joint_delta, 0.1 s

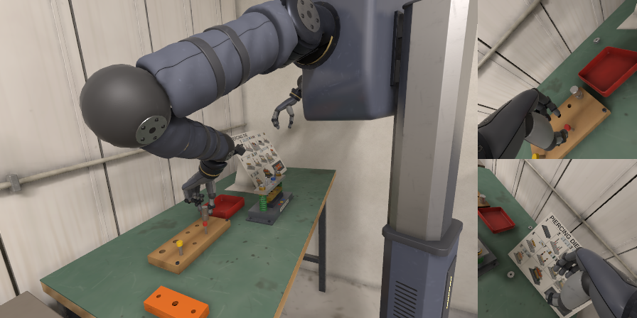R joints 78 71 -82 116 81 -51 6, 500 -251 1113, 0 -1 -100, 77 64 0, 39, tips 15 20 124, 21 74 125, 4 74 126, -12 75 122, -28 76 109. L joints -15 70 -34 134 1 -65 83, 337 305 925, 0 0 -100, -97 -23 0, 17, tips 15 -25 125, 15 -69 125, 7 -44 74, -10 -40 66, -21 -39 59. Torso joints 844. Base. Camera -240 598 1206, 78 -59 -21, -62 -78 -8

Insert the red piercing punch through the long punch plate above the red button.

R500500500500499500501500t500500500i500500500m500500500r500500500l500500500 L482495497477476521516501t501500499i500500500m500501500r500500500l500500500 B500500500
